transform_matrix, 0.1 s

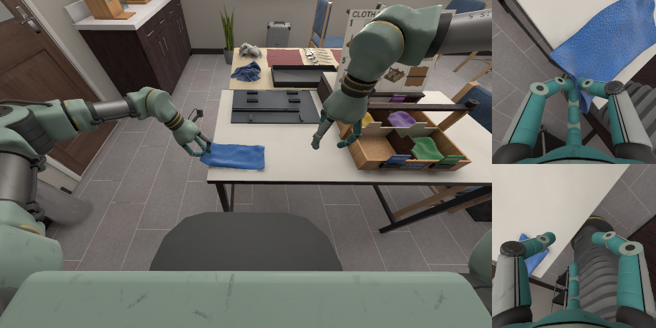R 438 -232 180, 0 1 -100, -100 -8 0, 64, tips 0 -41 147, 34 20 147, -35 20 147. L 522 159 25, -3 -46 -89, -5 -89 46, 0, tips 0 12 144, 6 -4 142, -5 -3 142. Base. Head 0 54. Camera 99 0 528, 58 0 -81, 0 -100 0
right matrix: 0.084 -0.996 0.002 0.438 -0.996 -0.084 0.008 -0.232 -0.008 -0.003 -1.000 0.180; gripper: 0.064; thumb: 0.000 -0.041 0.147; index: 0.034 0.020 0.147; middle: -0.035 0.020 0.147
left matrix: 0.998 -0.054 -0.031 0.522 -0.062 -0.888 -0.455 0.159 -0.003 0.457 -0.890 0.025; gripper: 0.000; thumb: 0.000 0.012 0.144; index: 0.006 -0.004 0.142; middle: -0.005 -0.003 0.142
base: 0.000 0.000 0.000
head: 0.001 0.943

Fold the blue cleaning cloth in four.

right gripper: 0.065; thumb: 0.000 -0.040 0.147; index: 0.035 0.020 0.147; middle: -0.034 0.020 0.147
left matrix: 0.998 -0.053 -0.032 0.522 -0.062 -0.888 -0.455 0.170 -0.004 0.456 -0.890 0.031; gripper: 0.004; thumb: 0.000 -0.003 0.135; index: -0.012 0.006 0.129; middle: 0.011 0.006 0.130
